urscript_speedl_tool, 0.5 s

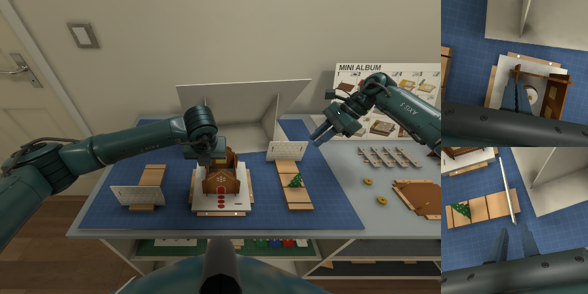R 319 393 457, -48 88 0, 1 1 100, 24. L -41 417 379, 0 94 34, 100 0 0, 2. Base. Head 0 43. Camera 501, 0 68 73, 100 0 0

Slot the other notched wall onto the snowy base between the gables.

speedl(in_tool([-0.004, -0.001, 0.021, 0.01, -0.03, -0.02]), a=5) # right
rq_move(200) # right
speedl(in_tool([0.001, -0.001, 0.001, 0.00, 0.00, 0.00]), a=5) # left
rq_move(223) # left
set_base([0.000, 0.000, 0.000])
set_head([0.00, 0.00])
